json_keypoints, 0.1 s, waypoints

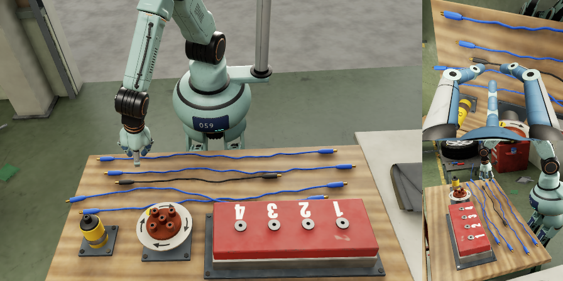R 369 -222 120, -14 -18 -97, 31 93 -22, 32, tips 0 -24 147, 21 12 147, -21 12 147. Base. Camera 1177 102 960, -72 -7 -69, -3 100 -7
{"arm": {"points": [385.2, -199.6, 236.7, 360.5, -245.6, 125.6, 376.6, -197.7, 114.2], "thumb": [0.0, -24.3, 146.9], "index": [20.5, 11.9, 146.7], "middle": [-20.6, 11.8, 146.7]}, "base": [0.0, 0.0, 0.000]}

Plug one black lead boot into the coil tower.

{"arm": {"points": [379.1, -188.4, 205.7, 366.3, -263.1, 109.1, 374.2, -217.7, 86.6], "thumb": [0.0, -24.7, 146.9], "index": [21.0, 12.0, 146.9], "middle": [-21.1, 12.0, 146.9]}, "base": [0.2, -0.3, 0.000]}
